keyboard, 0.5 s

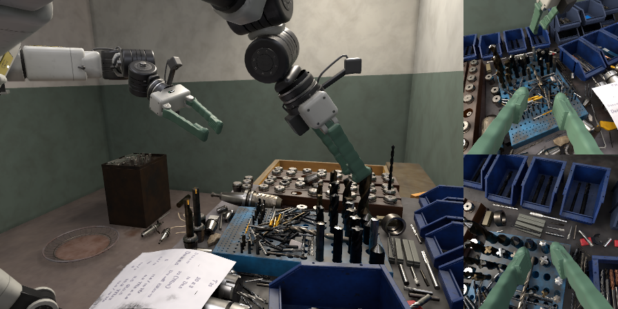R 215 160 538, 59 80 6, 8 2 -100, 27. L -55 108 723, 72 49 -48, -64 21 -74, 34. Camera 1169, -1 23 97, 100 3 0

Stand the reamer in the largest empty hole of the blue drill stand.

R> a14 r20 s2 l3
